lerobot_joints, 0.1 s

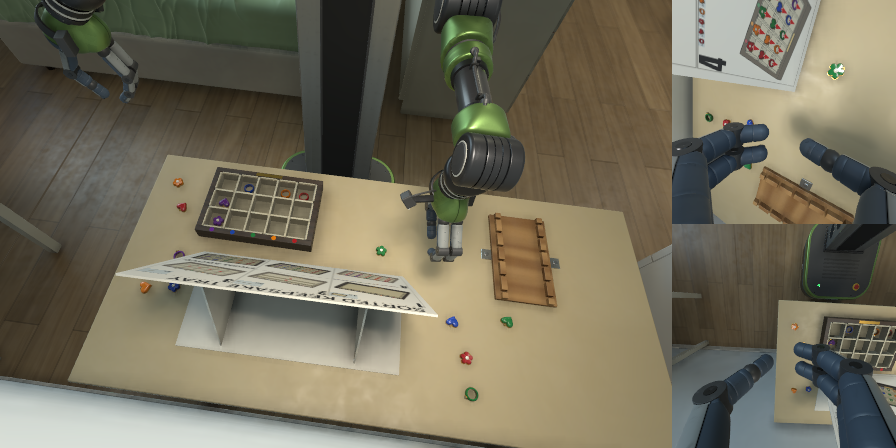R joints 21 -17 134 -34 -94 -129, 323 -380 254, 0 0 -100, -13 99 0, 22, tips 0 -20 146, 12 19 146, -12 19 146. L joints 2 0 94 5 -113 7, 480 225 103, 37 1 -93, -92 -15 -36, 30, tips 0 24 129, 12 -23 131, -12 -23 131. Torso joints 761. Base. Camera 797 56 730, -48 -3 -88, -11 99 3
{"right_j1.pos": 21.0, "right_j2.pos": -16.9, "right_j3.pos": 134.4, "right_j4.pos": -34.3, "right_j5.pos": -94.5, "right_j6.pos": -128.6, "right_grip.pos": 18, "right_thumb_x.pos": 0.0, "right_thumb_y.pos": -20.1, "right_thumb_z.pos": 145.7, "right_index_x.pos": 11.5, "right_index_y.pos": 19.1, "right_index_z.pos": 146.4, "right_middle_x.pos": -11.5, "right_middle_y.pos": 19.1, "right_middle_z.pos": 146.4, "left_j1.pos": 1.9, "left_j2.pos": 0.0, "left_j3.pos": 94.4, "left_j4.pos": 4.8, "left_j5.pos": -112.6, "left_j6.pos": 7.0, "left_grip.pos": 23, "left_thumb_x.pos": 0.0, "left_thumb_y.pos": 23.8, "left_thumb_z.pos": 129.3, "left_index_x.pos": 11.5, "left_index_y.pos": -22.7, "left_index_z.pos": 131.1, "left_middle_x.pos": -11.5, "left_middle_y.pos": -22.9, "left_middle_z.pos": 130.7, "t1.pos": 761.3, "forward.pos": 0.0, "left.pos": 0.0, "turn_left.pos": 0.0}

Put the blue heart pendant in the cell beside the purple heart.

{"right_j1.pos": 21.1, "right_j2.pos": -17.0, "right_j3.pos": 134.4, "right_j4.pos": -34.3, "right_j5.pos": -94.4, "right_j6.pos": -128.6, "right_grip.pos": 18, "right_thumb_x.pos": 0.0, "right_thumb_y.pos": -19.6, "right_thumb_z.pos": 145.7, "right_index_x.pos": 11.5, "right_index_y.pos": 19.2, "right_index_z.pos": 146.4, "right_middle_x.pos": -11.5, "right_middle_y.pos": 19.2, "right_middle_z.pos": 146.4, "left_j1.pos": 5.4, "left_j2.pos": 1.6, "left_j3.pos": 92.6, "left_j4.pos": 10.5, "left_j5.pos": -112.4, "left_j6.pos": 16.2, "left_grip.pos": 24, "left_thumb_x.pos": 0.0, "left_thumb_y.pos": 23.7, "left_thumb_z.pos": 129.2, "left_index_x.pos": 11.5, "left_index_y.pos": -22.5, "left_index_z.pos": 131.0, "left_middle_x.pos": -11.5, "left_middle_y.pos": -23.0, "left_middle_z.pos": 130.6, "t1.pos": 761.3, "forward.pos": 0.1, "left.pos": 0.0, "turn_left.pos": 0.0}
